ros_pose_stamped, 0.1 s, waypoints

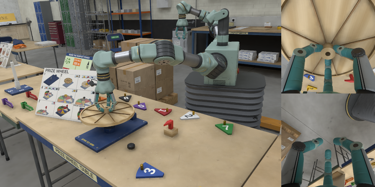R 383 -487 1130, 0 0 -100, 15 99 0, 30, tips 0 -23 147, 20 12 147, -20 12 147. L 494 586 940, 0 1 -100, 27 -96 -1, 28, tips 0 22 145, 19 -11 145, -18 -11 145. Base. Camera -96 1484 1404, 39 -85 -35, -92 -39 -6
right_pose: {position: {x: 0.3833, y: -0.4869, z: 1.1302}, orientation: {x: -0.077, y: -0.997, z: -0.002, w: 0.001}}
right_gripper: {position: 0.0303}
right_thumb: {thumb_x: 0.0000, thumb_y: -0.0230, thumb_z: 0.1468}
right_index: {index_x: 0.0201, index_y: 0.0116, index_z: 0.1468}
right_middle: {middle_x: -0.0202, middle_y: 0.0116, middle_z: 0.1468}
left_pose: {position: {x: 0.4944, y: 0.5863, z: 0.9399}, orientation: {x: -0.990, y: -0.138, z: -0.002, w: 0.003}}
left_gripper: {position: 0.0277}
left_thumb: {thumb_x: 0.0000, thumb_y: 0.0219, thumb_z: 0.1454}
left_index: {index_x: 0.0195, index_y: -0.0108, index_z: 0.1454}
left_middle: {middle_x: -0.0185, middle_y: -0.0108, middle_z: 0.1450}
base: {forward: 0.0000, left: 0.0000, turn_left: 0.000}

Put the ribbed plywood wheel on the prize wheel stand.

right_pose: {position: {x: 0.3830, y: -0.4874, z: 1.1299}, orientation: {x: -0.077, y: -0.997, z: -0.001, w: -0.003}}
right_gripper: {position: 0.0299}
right_thumb: {thumb_x: 0.0000, thumb_y: -0.0227, thumb_z: 0.1467}
right_index: {index_x: 0.0201, index_y: 0.0111, index_z: 0.1470}
right_middle: {middle_x: -0.0201, middle_y: 0.0111, middle_z: 0.1470}
left_pose: {position: {x: 0.4950, y: 0.5861, z: 0.9374}, orientation: {x: -0.990, y: -0.138, z: -0.002, w: 0.003}}
left_gripper: {position: 0.0136}
left_thumb: {thumb_x: 0.0010, thumb_y: 0.0029, thumb_z: 0.1354}
left_index: {index_x: -0.0066, index_y: 0.0049, index_z: 0.1285}
left_middle: {middle_x: 0.0035, middle_y: 0.0012, middle_z: 0.1320}
base: {forward: 0.0001, left: -0.0003, turn_left: 0.000}
